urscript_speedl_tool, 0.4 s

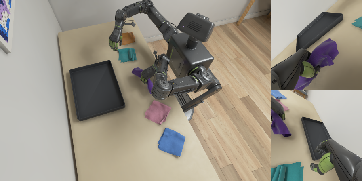R -126 886 927, 1 100 -1, -43 0 -90, 41, tips 15 19 124, 21 75 125, 4 75 125, -12 76 122, -28 78 109. L 81 998 711, -1 100 1, 95 0 30, 0, tips 17 -44 122, 21 -59 125, 4 -58 124, -13 -56 122, -28 -59 110. Base. Camera 1835, 0 85 52, 100 0 0

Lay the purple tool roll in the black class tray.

speedl(in_tool([0.000, 0.000, 0.000, 0.00, 0.00, 0.00]), a=5) # right
rq_move(145) # right
set_thumb([0.000, 0.000, 0.000]) # right
set_index([0.000, 0.000, 0.000]) # right
set_middle([0.000, 0.000, 0.000]) # right
set_ring([0.000, 0.000, 0.000]) # right
set_little([0.000, 0.000, 0.000]) # right
speedl(in_tool([0.000, -0.001, -0.002, 0.00, 0.00, 0.00]), a=5) # left
rq_move(255) # left
set_thumb([0.000, 0.000, 0.000]) # left
set_index([0.000, 0.000, 0.000]) # left
set_middle([0.000, 0.000, 0.000]) # left
set_ring([0.000, 0.000, 0.000]) # left
set_little([0.000, 0.000, 0.000]) # left
set_base([0.000, 0.000, 0.000])
